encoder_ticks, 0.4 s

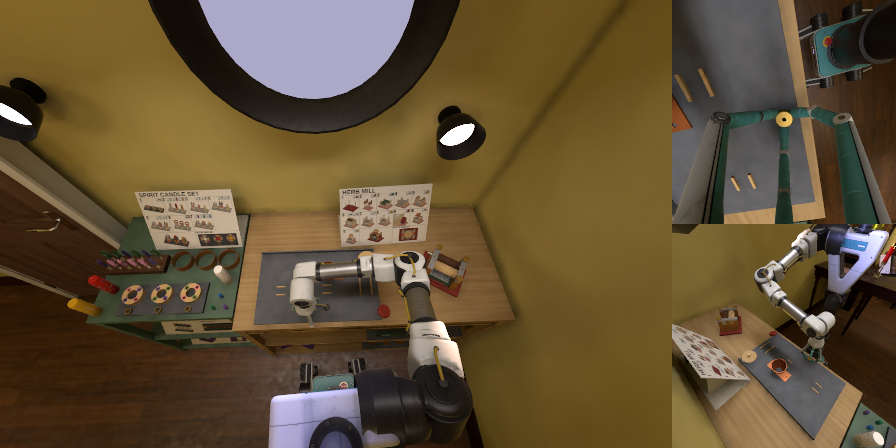R joints 64 14 -98 97 -117 80 132, 345 80 23, 0 0 -100, -71 71 0, 21, tips 0 -17 199, 15 9 199, -14 9 199. Torso joints 522. Base. Camera 46 -10 1184, 54 -4 -84, -8 -100 0
2780,2212,932,3153,717,2954,3549,21,0,-17,199,15,9,199,-14,9,199,522,0,0,2048

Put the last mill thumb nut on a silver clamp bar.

2797,2217,941,3171,734,2974,3549,6,0,-3,195,-4,-3,192,2,-1,192,522,0,0,2048
